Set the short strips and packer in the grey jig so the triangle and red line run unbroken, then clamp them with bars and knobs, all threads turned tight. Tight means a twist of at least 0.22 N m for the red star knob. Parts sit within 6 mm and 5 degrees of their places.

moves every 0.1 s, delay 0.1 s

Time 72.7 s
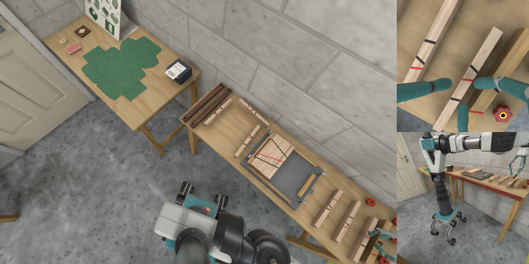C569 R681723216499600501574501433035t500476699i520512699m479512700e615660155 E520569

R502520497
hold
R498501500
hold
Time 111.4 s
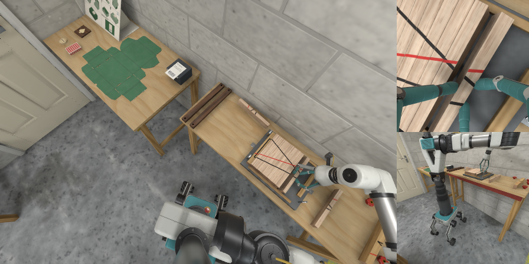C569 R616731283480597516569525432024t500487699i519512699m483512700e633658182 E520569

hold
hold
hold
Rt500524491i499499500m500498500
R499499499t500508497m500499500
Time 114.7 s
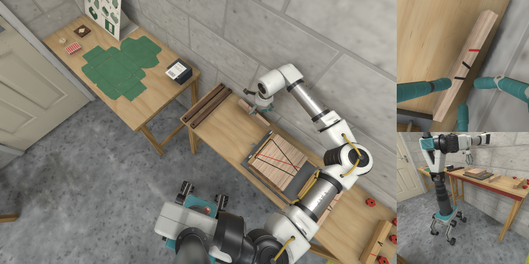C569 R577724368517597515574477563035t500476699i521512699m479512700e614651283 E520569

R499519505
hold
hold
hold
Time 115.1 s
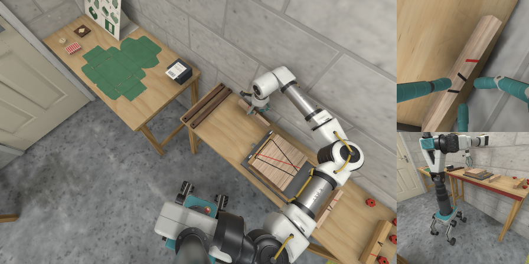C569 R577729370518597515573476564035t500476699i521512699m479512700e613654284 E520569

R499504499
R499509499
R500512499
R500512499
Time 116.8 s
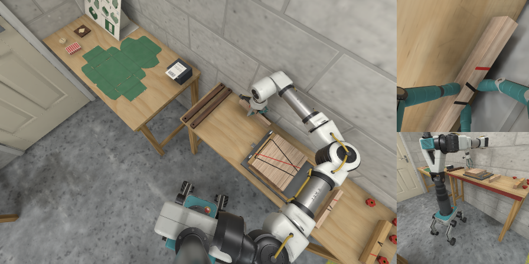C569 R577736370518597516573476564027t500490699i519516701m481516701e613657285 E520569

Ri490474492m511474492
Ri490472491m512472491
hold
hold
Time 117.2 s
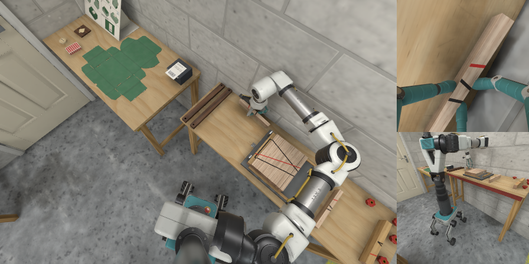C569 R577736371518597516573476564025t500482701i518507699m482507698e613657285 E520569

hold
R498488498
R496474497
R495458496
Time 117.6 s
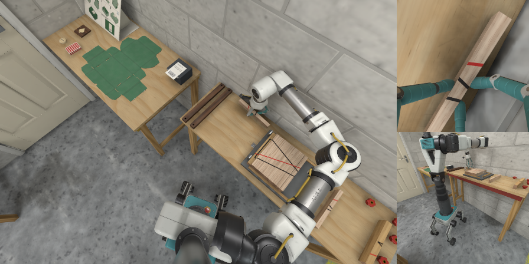C569 R577734370518597515573476564025t500481701i518506699m482506698e613657284 E520569

R494448495
R496446492500502500500
R499448486501505501500
R509460472502511504500
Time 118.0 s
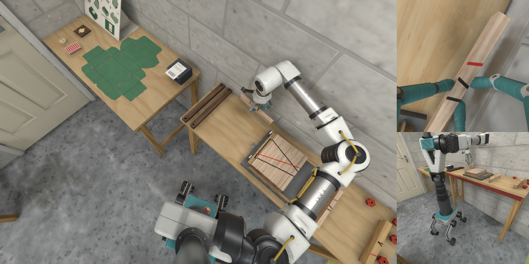C569 R576715367518597516574476562025t500481701i518506699m482506698e614647283 E520569

R519474457504516507500
R528487447505521510500e541500445
R531494442504524511500e541507439
R531497441504525511500e538509434
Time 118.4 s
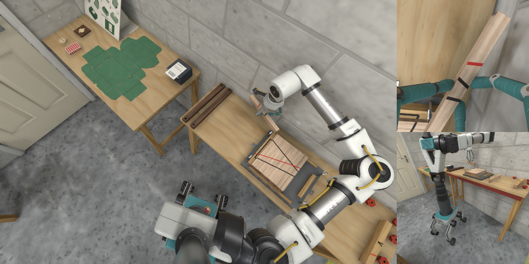C569 R584709351512598518589482542025t500481701i518506699m482506698e627646266 E520569

R530498441503525511500e533510432
R530498441503524511500
R530498442502524511500
R531499442502524511500
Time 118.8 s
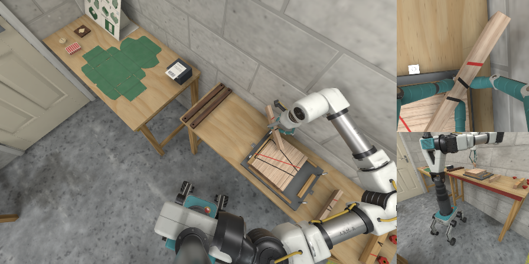C569 R594708331504598520599493513025t500481701i518506698m482506698e637650241 E520569

R531499442501525511500
R531499441501525512500
R531498441500524512500
R531498441500524512500
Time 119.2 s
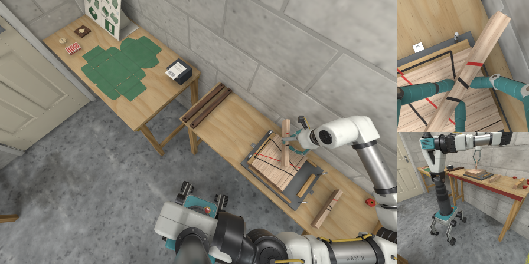C569 R604709313497598522599506487025t500481701i518506698m482506698e640653221 E520569

R531498442500524512500
R530499442499524512500
R530499442499524512500
R529504444498523512500e476507433
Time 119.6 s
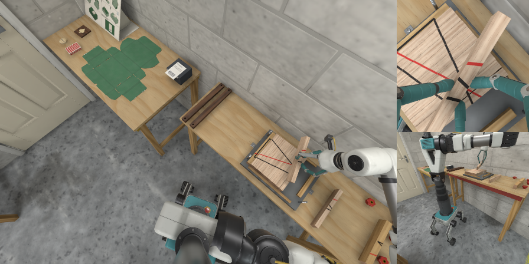C569 R616709291488596524587522455025t500481701i518506698m482506698e634656187 E520569

R526510450498521511500e476509443
R518522465498516508500
R509532481498510505500
R501536494
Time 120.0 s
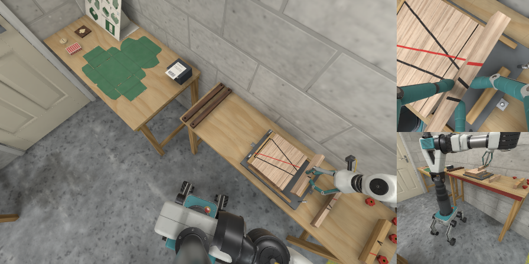C569 R623714279483595526573530439025t500481701i518506698m482506698e628659173 E520569

R498531501
R497519502
hold
hold
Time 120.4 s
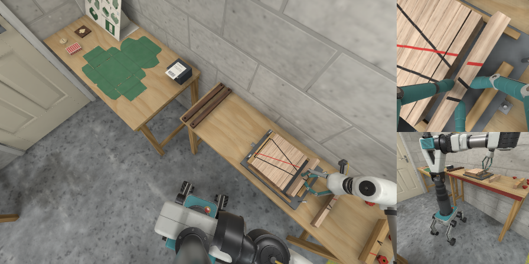C569 R623725278483595525572530437025t500481701i518506698m482506698e627659171 E520569

hold
R497506500502501501500
R496512501503501503500
R495514500503501503500
R496510500
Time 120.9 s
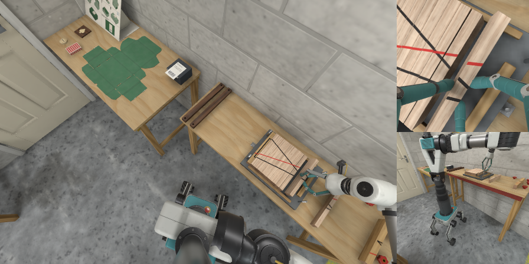C569 R622727278481594527571532437025t500481701i518506698m482506698e627659170 E520569

R495505499
R495502498
R496501498499500501500
R498502499498500502500
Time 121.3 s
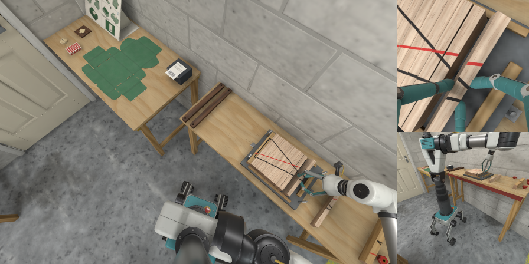C569 R621730278480594528570534437025t500481701i518506698m482506698e626659169 E520569

R499503501497500504500
R500504502496500504500
R499503503
R498502503498500501500
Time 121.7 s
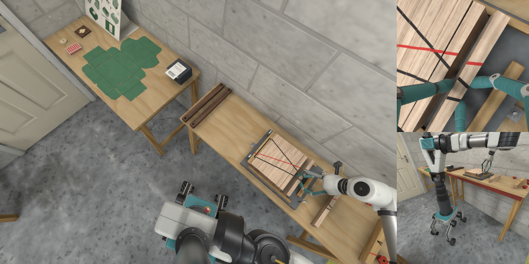C569 R621732279476594525569534436025t500481702i518506699m482506698e628659173 E520569

R497500503499500501500
R497499502
R497499501
hold
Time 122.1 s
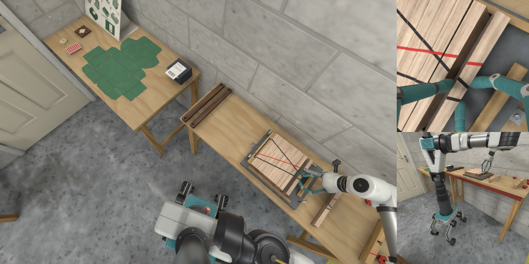C569 R620732280475594523568534435025t500481702i518506698m482506698e629659174 E520569

R498499500
hold
hold
Rt500514496i499502501m500502501
R499499499t500501500i500500501m500500501
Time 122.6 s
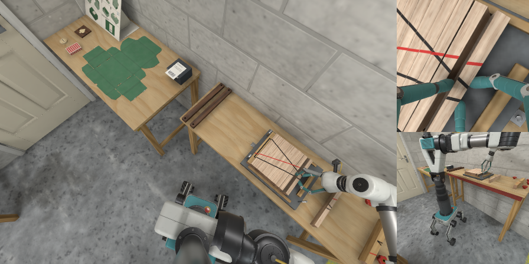C569 R620732280475594523568534435026t500481701i518507699m482507699e629659174 E520569

Rt500498500i501499500m499499500
R499499499t500497500i502497499m499498499
R499498499t500498500i502499499m498499499
R499496499t500498500i503501500m497501500
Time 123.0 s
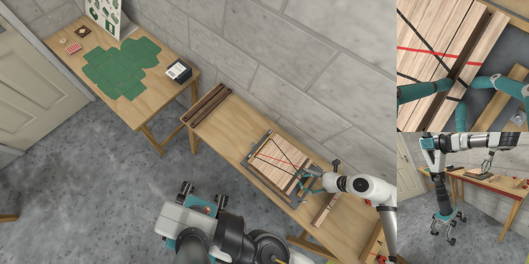C569 R620732280475594523568534435030t500478702i520507699m481508699e629659174 E520569

R498493500t500494499i505504500m495503500
R498489500t500496498i503505501m497504501
R499481499t500499498i500504501m499503501
R503473496500500499500t500502499i498501501m502502501
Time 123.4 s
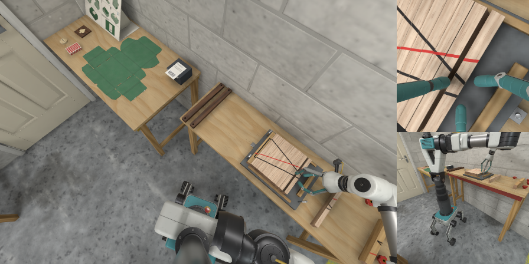C569 R620730280475594523568534435040t500473700i524512699m477511699e629658174 E520569

R510468487498500497500t500502500i497499500m503500500e496502492
R518468477496500495500t500502500e494503489
R526477467493501493500i499500500e493503488
R532487460491501492500
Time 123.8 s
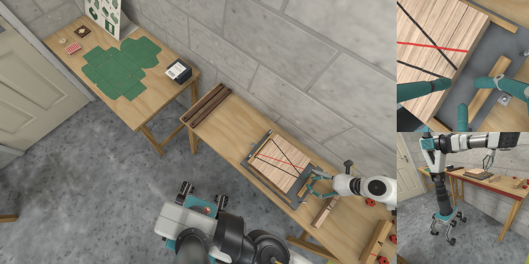C569 R626719272480596520570528434035t500476700i521511700m479512699e627658170 E520569

R534494457490501491500
R535498455490501490500
R535500456490501490500
R534503458490501490500
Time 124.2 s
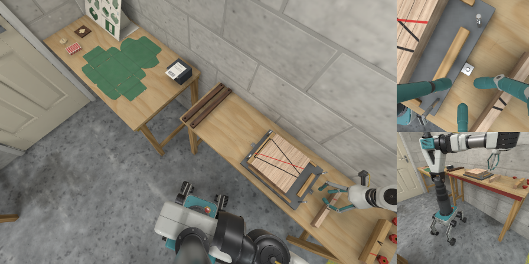C569 R638718258490599510571515431035t500476700i521512700m479512699e624658166 E520569

R528514464492501491500e491500488
R521525474494500493500e493500491
R511530484496500496500e495502493
R505528492
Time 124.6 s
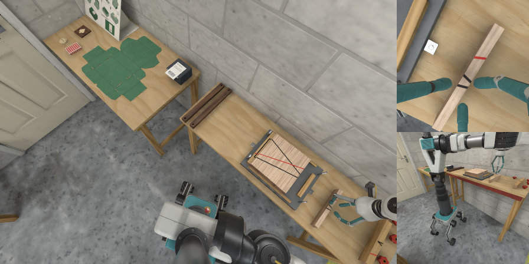C569 R649725246499600501571501430035t500476700i521512700m479512699e620657161 E520569

R500518497
hold
hold
hold
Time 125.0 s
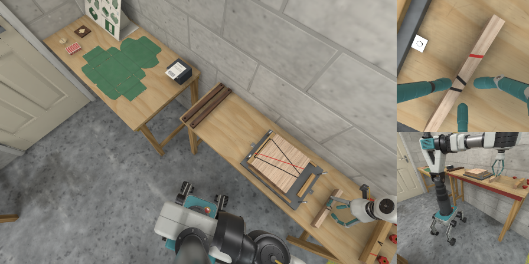C569 R649730245500600500571500429035t500476700i521512700m479512699e620657160 E520569

R498503501
R497508501
R497512501
R498511500
R498507499
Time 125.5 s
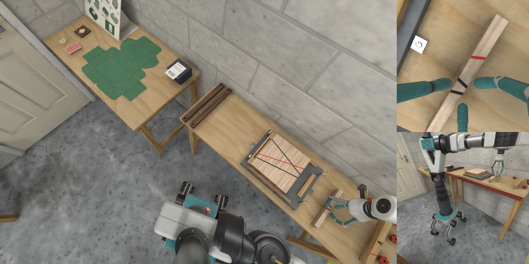C569 R649733245500600500571500429035t500476700i521512700m479512699e620657161 E520569

R499503499
hold
hold
hold
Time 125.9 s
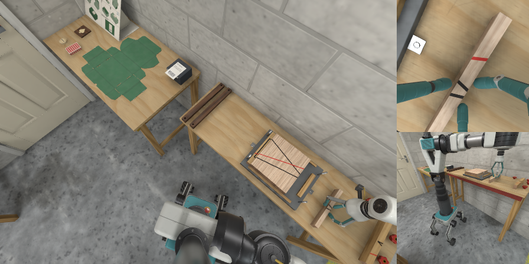C569 R649735245500600500571500429035t500476700i521512700m479512699e620657161 E520569

Rt500513500i497498500m503498500
Rt500519497
Rt500520496i497499500
Rt500523493i496496499m503497500
Rt500524491i495492498m505492499
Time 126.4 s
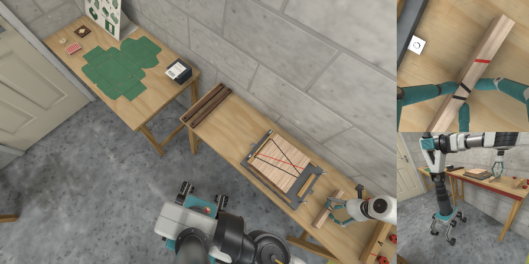C569 R649735245500600500571500429027t500488699i519515701m481515700e620657161 E520569

Rt500526488i494485496m507486497
Rt500526488i493478494m508479495
Rt500526488i491473492m509473492
Ri488471492m512471492
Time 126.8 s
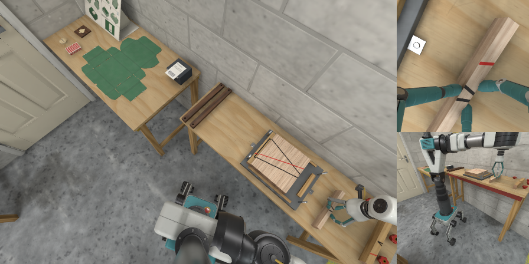C569 R649735245500600500571500429026t500492698i519517700m481517701e620657161 E520569

hold
hold
R498485500
R498472500
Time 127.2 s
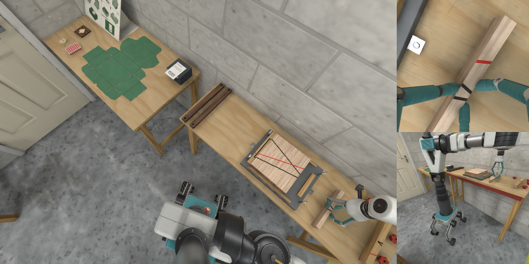C569 R649735245500600500571500429025t500488698i518513700m482513700e620657161 E520569

R498458500e500501500
R498450500e502502503
R496447503501500500500e504501506
R491448509502500501500e507501510
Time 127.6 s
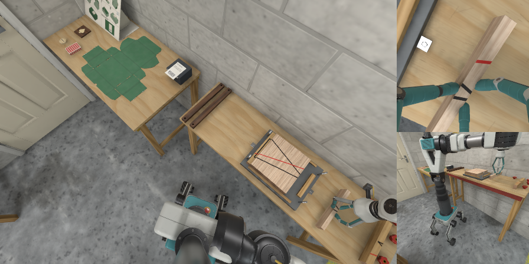C569 R649723245500600500571500429025t500488698i518513700m482513700e620657161 E520569

R480461521504499502500
R471475533506498503500
R463488543508498505500
R460495546509498505500
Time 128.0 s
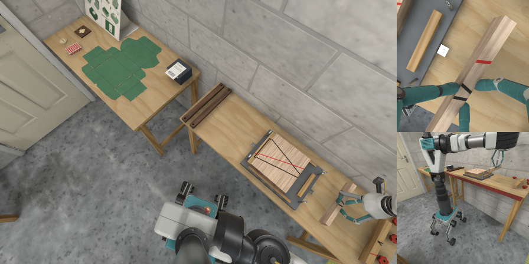C569 R642709254497600506572506431025t500488698i518513700m482513700e624657167 E520569

R460502546510498505500
R464509542509498505500
R471520533507499504500
R480529523505499503500e503504505
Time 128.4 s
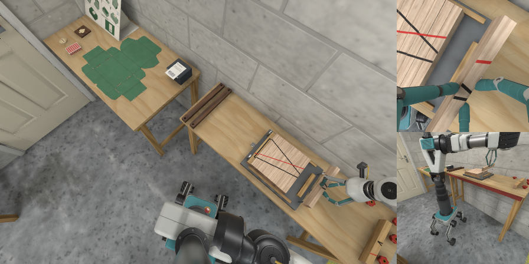C569 R630710269492599515573516433025t500488698i518513700m482513700e627657171 E520569

R488532512
R494529506
R497519502
R498508500
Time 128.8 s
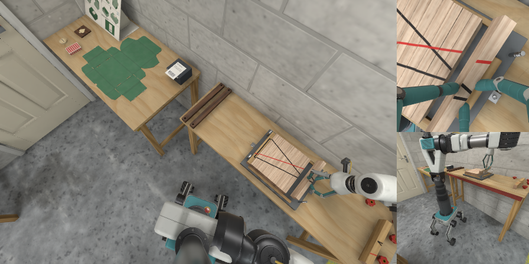C569 R625721276489598519573521435025t500488698i518513700m482513700e628658173 E520569

hold
hold
hold
R497506500
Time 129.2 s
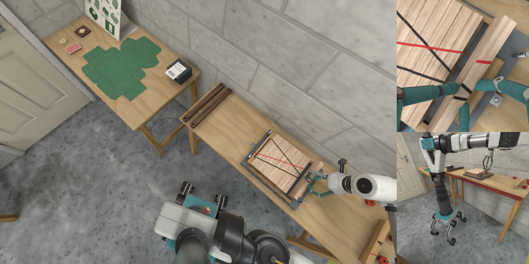C569 R625723276489598519573521435025t500488698i518513700m482513700e628658173 E520569

R496512501500500501500
R495514500
R496510500
R495505498
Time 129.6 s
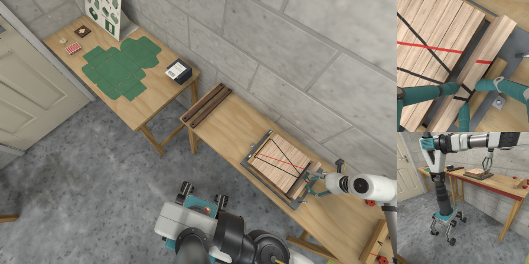C569 R624727276488597519573521435025t500488698i518513700m482513700e629658173 E520569

R495502498
R496501498499500501500
R499502500498500502500
R500503502497500503500
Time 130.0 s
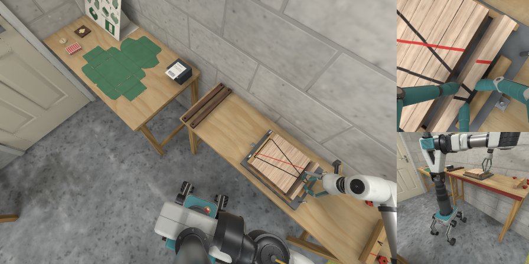C569 R623729276488597519573522435025t500488698i518513700m482513700e628658173 E520569

R500504503496500504500
R499503503
R498501503
R497500503
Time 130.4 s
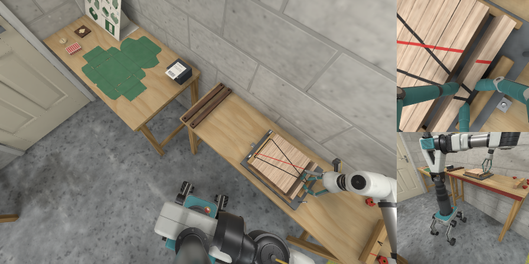C569 R623730276484598515572522434025t500488698i518513700m482513700e630658176 E520569

R497499502500500500500
R497499501
R498499500
hold
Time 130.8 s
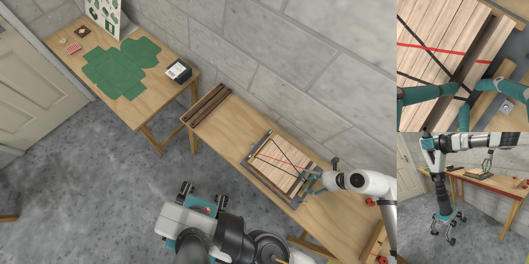C569 R622731277484598514572522434025t500488698i518513700m482513700e631658178 E520569

hold
Rt500515495i500498500m500498500
Rt500501500i500500501m500500501
Rt500499500i501500500m499500500
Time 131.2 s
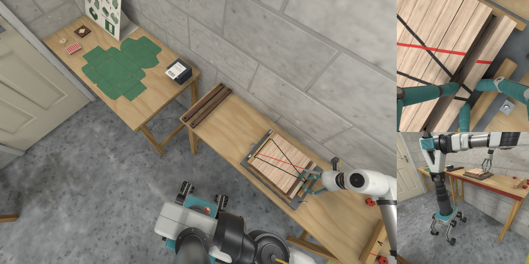C569 R622731277483598515572522434027t500489698i519516701m481516701e631658178 E520569

R499498499t500497500i501498499m499498499
Rt500498500i502499499m498499499
R499496499t500498500i503500500m497500500
R498493500t500492500i504500500m496500500
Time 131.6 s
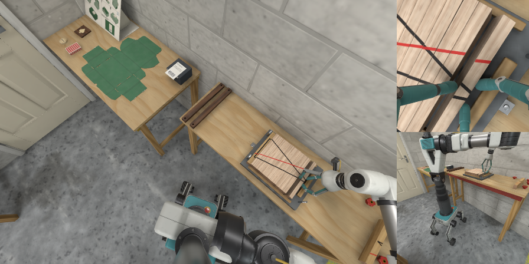C569 R623731277483598515572522434031t500484699i521515700m479515700e631658178 E520569

R498489500t500491501
R500480498t500495500i501499499m500499499
R505472494t500499500i498498499m502498499
R516469484499500499500i497497500m502498500
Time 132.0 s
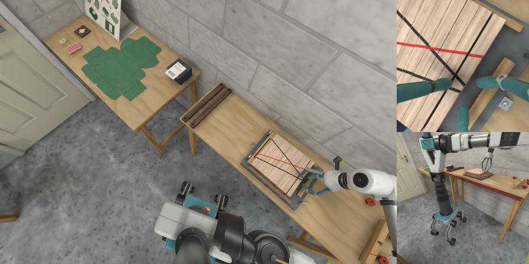C569 R623726277484598515572522434038t500476699i523514699m478514700e631657177 E520569

R528473473498500498500e491501482
R538482464497500497500m501499500e488502476
R544491458497500497500e487503477
R546496456497500497500e486502476
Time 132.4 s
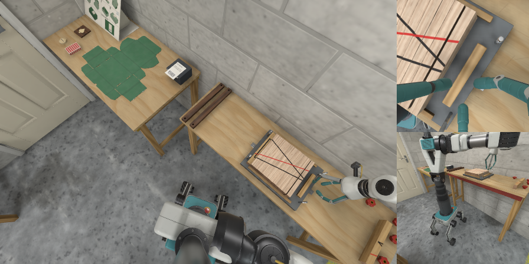C569 R633718267486598513572519433034t500477699i520512700m479512700e628657172 E520569

R546499456497500497500e487500479
R546499456497500496500e488499482
R546499456497500496500e490500485
R546498455497500496500e491500487
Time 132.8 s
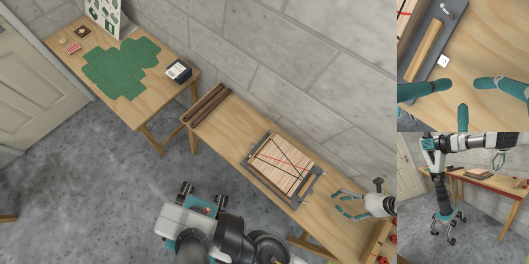C569 R650718251489599509573514433034t500477699i520512700m479512700e623657164 E520569

R546498456497500496500e493499490
R546499455496500496500e494499492
R546499457496500496500e496499495
R546498456497500496500e499498499
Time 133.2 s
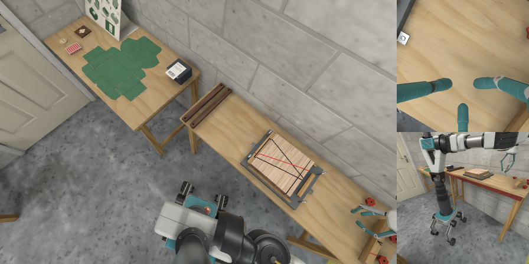C569 R670718234493600505573509432034t500477699i520512700m479512700e620657160 E520569

R546498456497500496500e500498500
R546499456497500496500e502497502
R544501457497500496500e503498504
R538512462497500496500e504499505
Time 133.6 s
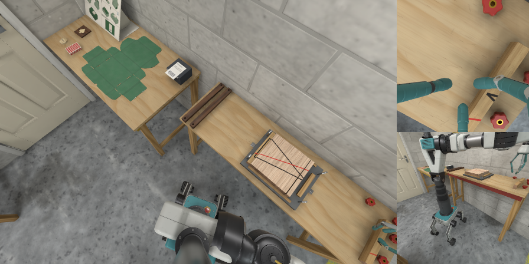C569 R687719219497600502573504432034t500477699i520512700m479512700e620657160 E520569

R530524470e502502504
R518530482498500497500e502504503
R508529491
R501519497
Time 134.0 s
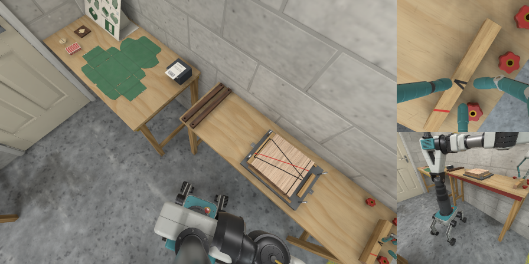C569 R694726211499600500573501432034t500477699i520512700m479512700e620657160 E520569

hold
hold
hold
hold
R497496500t500494500i505503500m496502500
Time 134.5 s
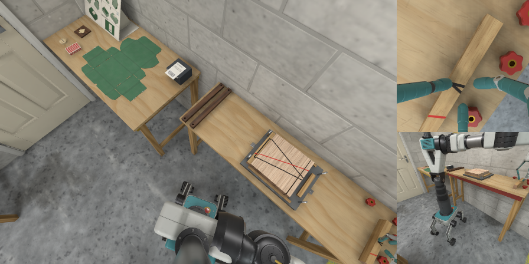C569 R695730210500600500573500432034t500477699i520512700m479512700e619657160 E520569

R496494500
R495496500
R495500500
R496502500
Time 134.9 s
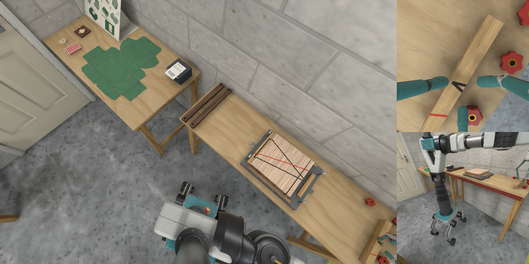C569 R694729210500600500573500432044t500471699i525514700m476514700e619657159 E520569

hold
hold
hold
R498504500
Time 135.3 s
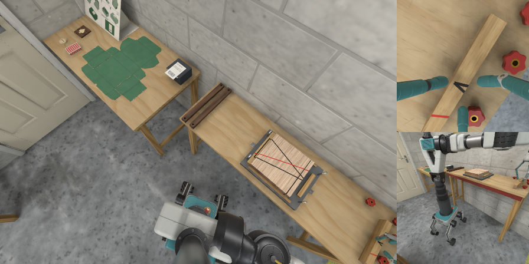C569 R694730210500600500573500432045t500471699i525515700m475514700e619657159 E520569

R498509499
R498512499
R499511500
R499507500
